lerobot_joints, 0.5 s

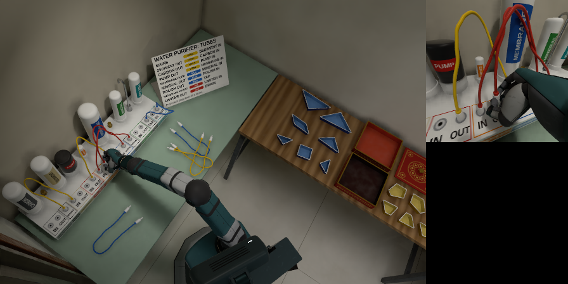R joints -23 32 95 2 52, 688 302 96, 18 59 -79, 96 -28 2, 0, tips 20 33 107, 19 57 108, 5 34 92. Torso joints 480. Base. Camera -12 351 1580, 32 -33 -89, -56 -82 11
{"j1.pos": -22.7, "j2.pos": 32.0, "j3.pos": 94.7, "j4.pos": 1.6, "j5.pos": 51.5, "grip.pos": 0, "thumb_x.pos": 19.9, "thumb_y.pos": 33.0, "thumb_z.pos": 107.0, "index_x.pos": 18.7, "index_y.pos": 57.1, "index_z.pos": 107.9, "middle_x.pos": 4.9, "middle_y.pos": 33.7, "middle_z.pos": 92.4, "t1.pos": 480.0, "forward.pos": 0.0, "left.pos": 0.0, "turn_left.pos": 0.0}

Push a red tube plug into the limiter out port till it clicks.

{"j1.pos": -22.6, "j2.pos": 35.9, "j3.pos": 91.2, "j4.pos": 0.7, "j5.pos": 51.5, "grip.pos": 0, "thumb_x.pos": 19.5, "thumb_y.pos": 49.1, "thumb_z.pos": 96.4, "index_x.pos": 21.7, "index_y.pos": 42.2, "index_z.pos": 98.1, "middle_x.pos": 4.8, "middle_y.pos": 36.0, "middle_z.pos": 95.9, "t1.pos": 480.0, "forward.pos": -0.1, "left.pos": 0.0, "turn_left.pos": 0.0}
